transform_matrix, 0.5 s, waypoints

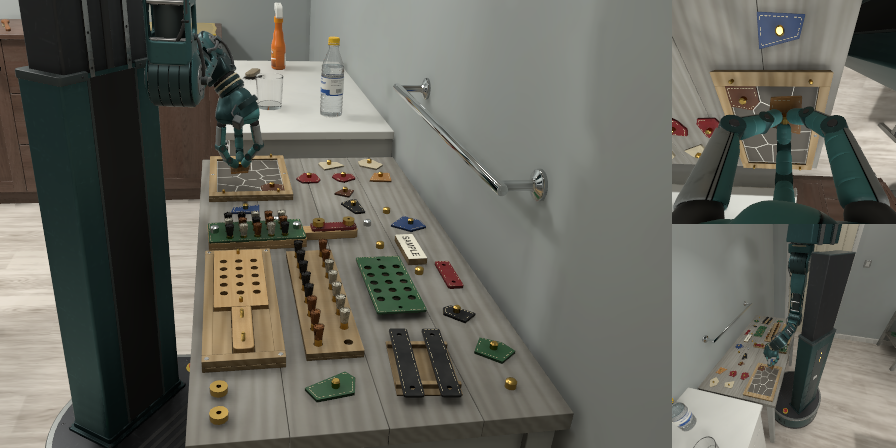R 31 250 80, 0 6 -100, -99 -12 -1, 8, tips 0 -12 152, 11 6 152, -10 6 152. Base. Camera 821 -853 576, -40 81 -43, 89 46 5
matrix: 0.116 -0.993 0.002 0.031 -0.991 -0.115 0.061 0.250 -0.061 -0.009 -0.998 0.080; gripper: 0.008; thumb: 0.000 -0.012 0.152; index: 0.011 0.006 0.152; middle: -0.010 0.006 0.152
base: 0.000 0.000 0.000

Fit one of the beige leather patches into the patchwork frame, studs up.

matrix: 0.102 -0.995 -0.001 0.003 -0.995 -0.102 -0.006 0.237 0.006 0.002 -1.000 0.043; gripper: 0.000; thumb: 0.000 -0.008 0.150; index: 0.003 0.002 0.148; middle: -0.003 0.004 0.149
base: 0.000 0.000 -0.001
